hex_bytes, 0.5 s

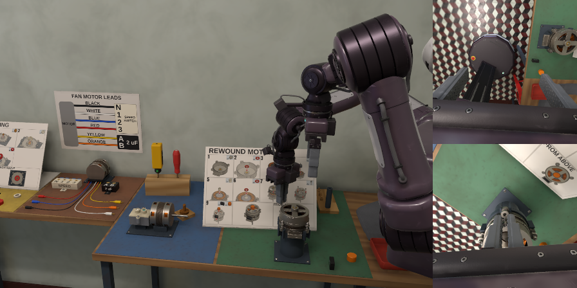R 218 627 1176, 0 100 0, 79 0 61, 8. L 236 379 901, 0 100 0, 19 0 98, 110. Base. Camera 1606, 0 35 94, 100 0 0

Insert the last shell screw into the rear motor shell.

80E803806800800800F30800800800800800800000800800800
